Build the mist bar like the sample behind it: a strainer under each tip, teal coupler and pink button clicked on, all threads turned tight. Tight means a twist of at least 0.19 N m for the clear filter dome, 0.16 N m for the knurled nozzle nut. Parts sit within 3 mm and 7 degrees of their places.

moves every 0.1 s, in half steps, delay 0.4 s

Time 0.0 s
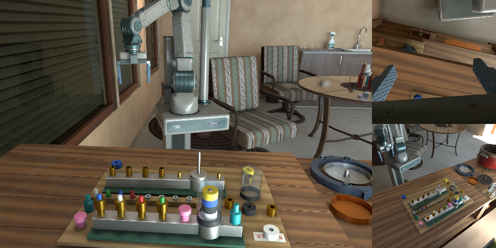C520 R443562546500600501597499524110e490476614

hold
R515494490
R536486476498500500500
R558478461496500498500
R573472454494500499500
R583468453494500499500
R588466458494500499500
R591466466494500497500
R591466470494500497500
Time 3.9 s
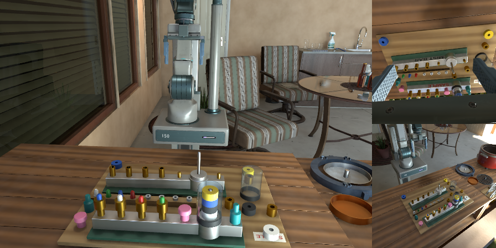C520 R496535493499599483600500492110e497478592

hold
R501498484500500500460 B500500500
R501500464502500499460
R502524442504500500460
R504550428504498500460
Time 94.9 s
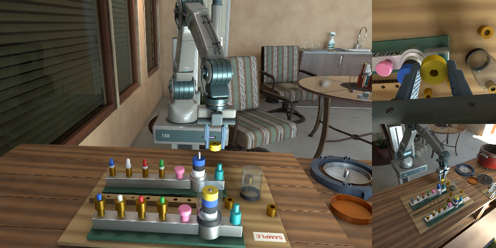C520 R519590443500600500600500496037e501489518

hold
hold
hold
R500508500
R500518500
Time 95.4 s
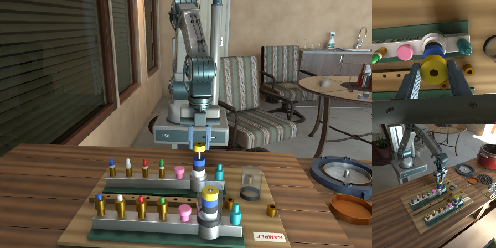C520 R509589437500600500600500496037e497491515

R500524500
R500524500
R499522503
R499518503
R500510500
R500504500
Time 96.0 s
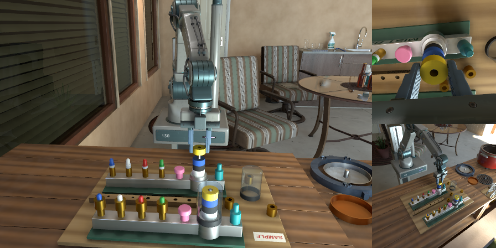C520 R509593437500600500600500496037e497492514

hold
hold
R500500500500500500513
hold
hold
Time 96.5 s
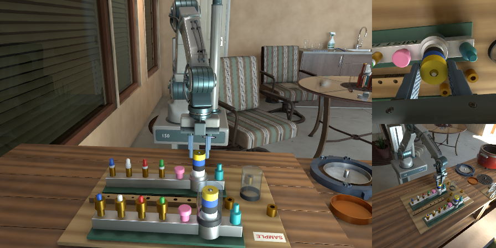C520 R509596437500600500600500496037e497493512

hold
R500494500
R500472500
R505450502500500500488
R535448508497500499500
R569462517496500500500
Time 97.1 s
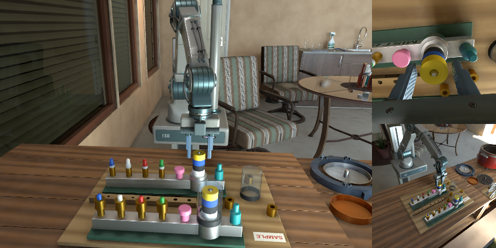C520 R509596437500600500600500496050e497493512

R589490521494500501500
R593516521
R591538520496500500500
R589550521496500500500
R582560522496500500500
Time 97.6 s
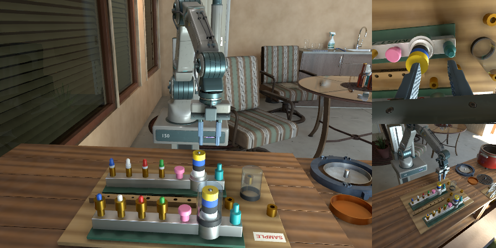C520 R519586439500600498600500496038e500489518

R574566517496500500500
R557578514496500500500
R542580509
R525564506
R514542502497500499500
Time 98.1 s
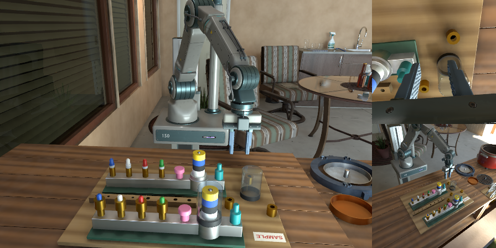C520 R544601445499600493600500496038e512492516

R505518502
hold
R500500500
hold
R500504500
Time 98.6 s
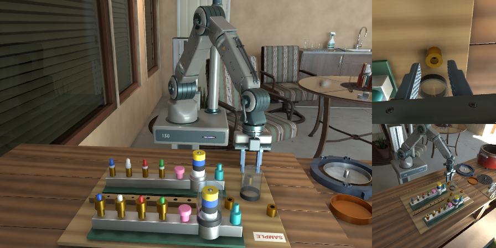C520 R551615447499600491600500496038e518498511

R500518500
R500534500
R500538500
R500532500
R498518501
hold
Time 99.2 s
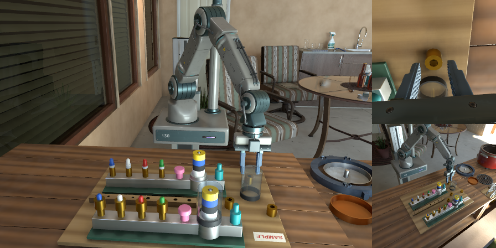C520 R551617447500600491600500496038e519499510

hold
R500500500500500500485
hold
hold
hold
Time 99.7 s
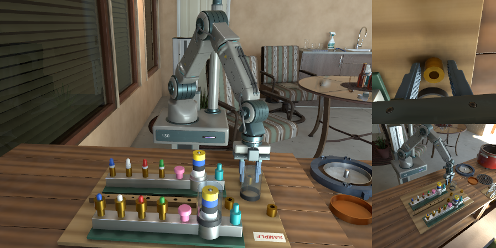C520 R551623447499600491600500496038e521502507

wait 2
R484476499
R465450496
R447432496
R436426494
R430424492
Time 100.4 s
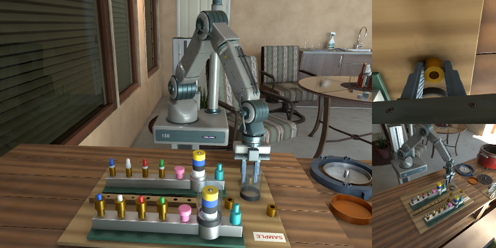C520 R550623447499600491600500496027e521502507

R429424493
R429426493
R428428491
R423434491
R417444492
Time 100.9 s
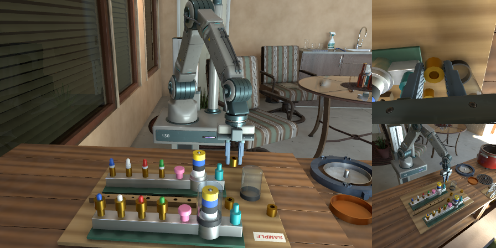C520 R533602445500600491600500496027e507491517

R408466491
R401488490
R400506489
R400516489501500502500
R398522489e459510482
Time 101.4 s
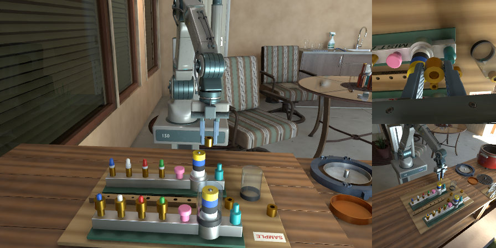C520 R514587443500600491600500496027e499486524

R400524489
R401524490
R408524491
R429522493
R452518496
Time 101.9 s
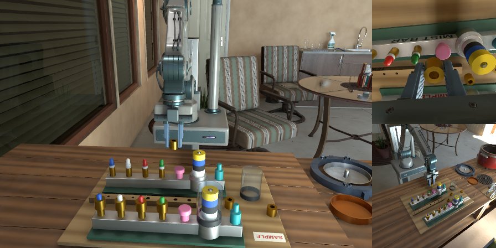C520 R486590441500600492600500496027e490486522

R477510497
hold
hold
hold
hold
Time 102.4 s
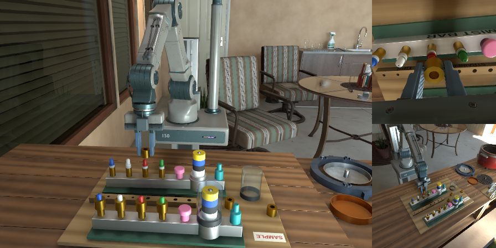C520 R467596439500600491600500496027e481490518

R500510500
R500522500
R500534500
R500540500
R500536500
R500526500
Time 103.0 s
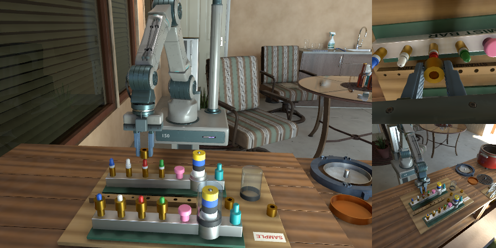C520 R467597439499600491600500496027e480490517

R500512500
hold
R501502502
hold
R501502502500500500510
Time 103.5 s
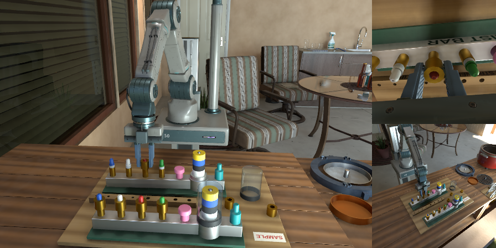C520 R467606439500600491600500496027e479493513

R501502502500500500509
hold
hold
R500500500500498500500
R500500500504486500500
R498500501509472500500
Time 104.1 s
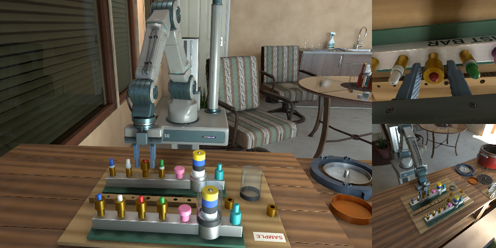C520 R467606439500600491600500496036e479493513

R497500499512466501500
R498498501512464501500
R500498500507454501500
R500500500503440501500
R500500500501422502500
R500500500500408500500
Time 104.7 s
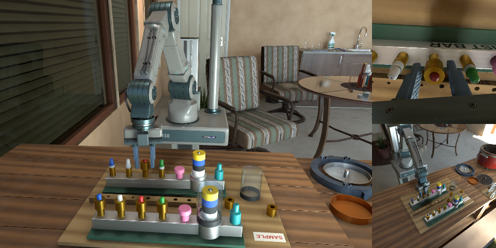C520 R467606439500600498599500517036e477496511

R500500500500402500500
R500500500500402500500
R500500500500402500500
R500500500498402501500
R500500500499402503500
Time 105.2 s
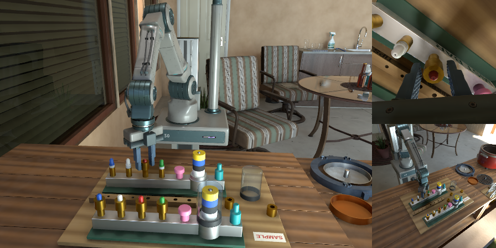C520 R467606439500600500572500569036e473497511

R500500500501400502500
R500500500500400500500
R497500499500402500500
R500502500501402502500
R500502500501402502500
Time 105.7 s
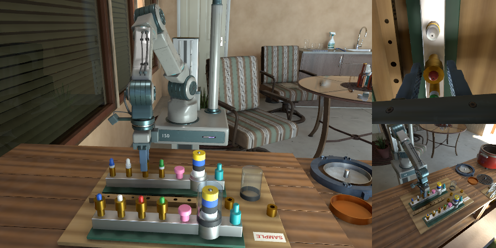C520 R467606439500600500488500599036e465498512

R500500500500402500500
R500500500500404500500
R500500500500422500500
R500500500500444500500e469518503
R500500500500470500500
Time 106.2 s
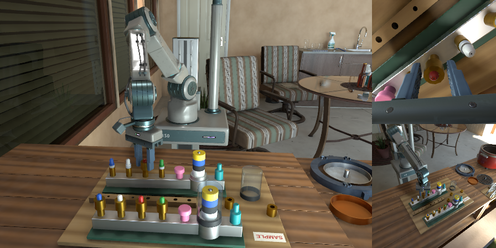C520 R467606439500600500409500542036e454502514

hold
hold
R500498500500500500481
hold
R500500500
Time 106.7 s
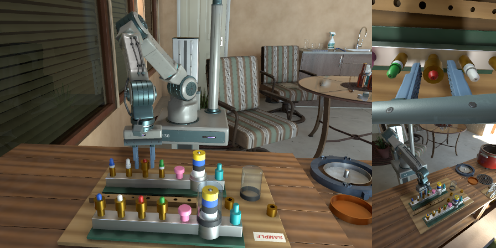C520 R467606439500600500401500489036e449505515

hold
R500500500500506500500
R500500500500530500500
R500500500500558500500
R500500500500584500500
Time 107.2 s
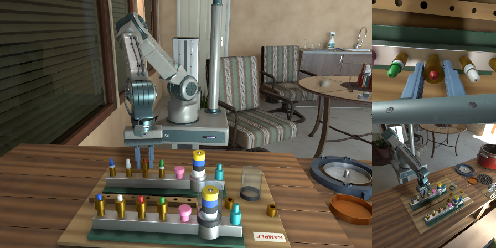C520 R467606439500600500401500489026e449505514

R500500500500602500500
R500500500499608498500
R500500500499610498500
R500500500499610498500
R500500500499610498500
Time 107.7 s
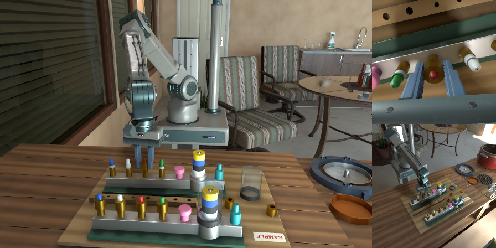C520 R467606439500600500404500528026e453503514

R500500500499610498500
R500498500499610498500
R500498500498608501500
R500498500498608501500
R500498500500610500500
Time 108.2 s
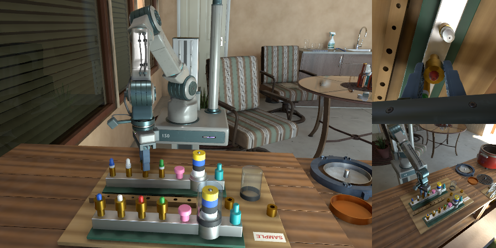C520 R467606439500600500474500597026e462499512

R500498500500610500500
R500498500498610501500
R500498500497610499500
R500498500497608499500
R500498500500608500500
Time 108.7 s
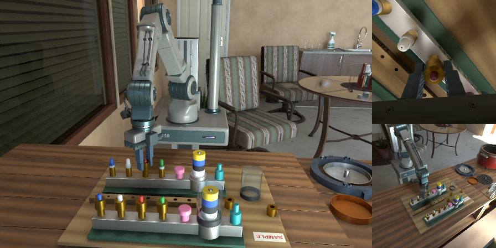C520 R467607439500600501569499572026e472497511

R500498500500610500500
R500498500499610498500
R500498500499610498500
R500498500499610498500
R500498500499610498500
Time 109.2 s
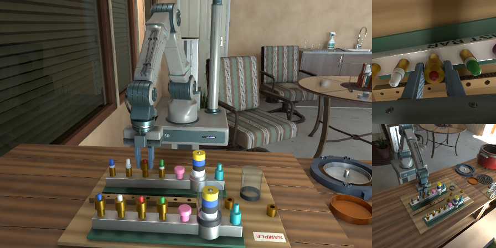C520 R467607439500600500598500478026e480496509

R500498500499608498500
R500498500499608498500
R500498500499610498500
R500500500500610500500
R500500500500610500500
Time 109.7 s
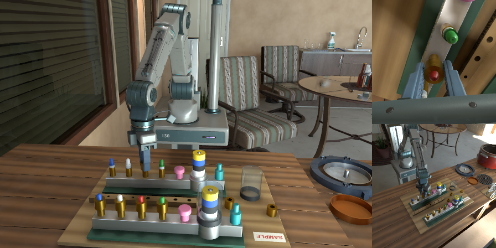C520 R467607439500600501531501405026e489497507

R500500500500610500500
R500500500500610500500e526506495
R501500502500608500500
R501500502500608500500
R501500502500610500500
